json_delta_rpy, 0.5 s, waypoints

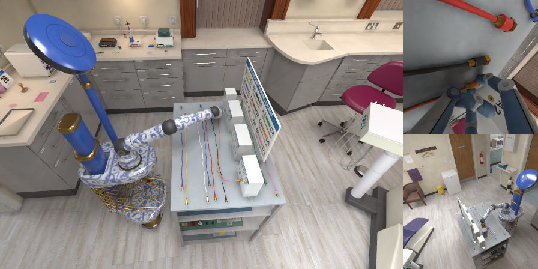R 713 333 907, 23 67 -71, 21 67 71, 27, tips 0 29 102, 15 10 147, -15 9 146. Base. Camera 485 -796 1968, 6 65 -75, 100 -8 2

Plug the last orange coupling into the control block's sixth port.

{"arm": {"position": {"x": 0.2, "y": 0.6, "z": -2.3}, "rotation": {"roll": -0.2, "pitch": 0.1, "yaw": 0.1}, "grip": 0.04, "thumb": {"thumb_x": 0.0, "thumb_y": 0.0, "thumb_z": -0.1}, "index": {"index_x": -15.9, "index_y": -12.9, "index_z": -9.0}, "middle": {"middle_x": 15.9, "middle_y": -10.4, "middle_z": -6.9}}}
